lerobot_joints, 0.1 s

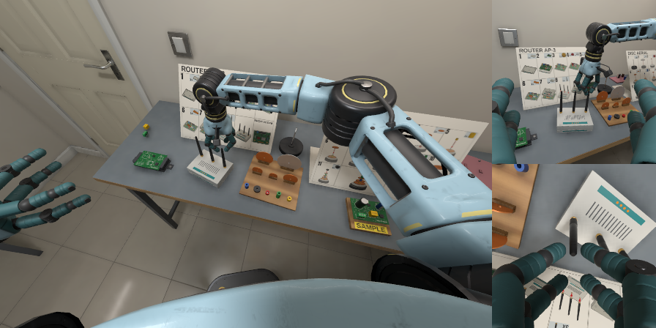R joints 91 5 -99 66 -90 80 155, 541 15 999, 9 -1 -100, 7 100 0, 13, tips 19 -15 132, 19 14 131, -19 14 131, -19 -14 131. L joints -28 16 59 140 -64 77 -134, 339 303 1181, 71 -70 -7, -70 -71 7, 112, tips 19 66 131, 19 -66 131, -19 -66 131, -19 66 131. Torso joints 766. Base. Camera 125 -9 1456, 57 -8 -81, -14 -99 0
{"right_j1.pos": 91.5, "right_j2.pos": 5.2, "right_j3.pos": -99.1, "right_j4.pos": 65.9, "right_j5.pos": -89.6, "right_j6.pos": 80.1, "right_j7.pos": 154.7, "right_grip.pos": 12, "right_thumb_x.pos": 18.6, "right_thumb_y.pos": -15.2, "right_thumb_z.pos": 131.5, "right_index_x.pos": 18.6, "right_index_y.pos": 14.2, "right_index_z.pos": 130.9, "right_middle_x.pos": -18.6, "right_middle_y.pos": 14.2, "right_middle_z.pos": 131.1, "right_ring_x.pos": -18.6, "right_ring_y.pos": -14.3, "right_ring_z.pos": 131.1, "left_j1.pos": -27.6, "left_j2.pos": 16.0, "left_j3.pos": 59.5, "left_j4.pos": 139.8, "left_j5.pos": -63.8, "left_j6.pos": 77.1, "left_j7.pos": -134.2, "left_grip.pos": 100, "left_thumb_x.pos": 18.6, "left_thumb_y.pos": 66.1, "left_thumb_z.pos": 131.0, "left_index_x.pos": 18.6, "left_index_y.pos": -66.1, "left_index_z.pos": 131.0, "left_middle_x.pos": -18.6, "left_middle_y.pos": -66.1, "left_middle_z.pos": 131.0, "left_ring_x.pos": -18.6, "left_ring_y.pos": 66.1, "left_ring_z.pos": 131.0, "t1.pos": 766.2, "forward.pos": 0.0, "left.pos": 0.0, "turn_left.pos": 0.0}

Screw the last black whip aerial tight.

{"right_j1.pos": 90.6, "right_j2.pos": 5.4, "right_j3.pos": -97.7, "right_j4.pos": 66.0, "right_j5.pos": -88.9, "right_j6.pos": 78.9, "right_j7.pos": 121.5, "right_grip.pos": 12, "right_thumb_x.pos": 18.6, "right_thumb_y.pos": -15.9, "right_thumb_z.pos": 131.6, "right_index_x.pos": 18.6, "right_index_y.pos": 14.3, "right_index_z.pos": 130.9, "right_middle_x.pos": -18.6, "right_middle_y.pos": 14.3, "right_middle_z.pos": 131.1, "right_ring_x.pos": -18.6, "right_ring_y.pos": -14.1, "right_ring_z.pos": 131.1, "left_j1.pos": -27.6, "left_j2.pos": 16.0, "left_j3.pos": 59.5, "left_j4.pos": 139.8, "left_j5.pos": -63.8, "left_j6.pos": 77.1, "left_j7.pos": -134.2, "left_grip.pos": 100, "left_thumb_x.pos": 18.6, "left_thumb_y.pos": 66.1, "left_thumb_z.pos": 131.0, "left_index_x.pos": 18.6, "left_index_y.pos": -66.2, "left_index_z.pos": 131.0, "left_middle_x.pos": -18.6, "left_middle_y.pos": -66.2, "left_middle_z.pos": 131.0, "left_ring_x.pos": -18.6, "left_ring_y.pos": 66.2, "left_ring_z.pos": 131.0, "t1.pos": 766.2, "forward.pos": 0.0, "left.pos": -0.1, "turn_left.pos": 0.0}
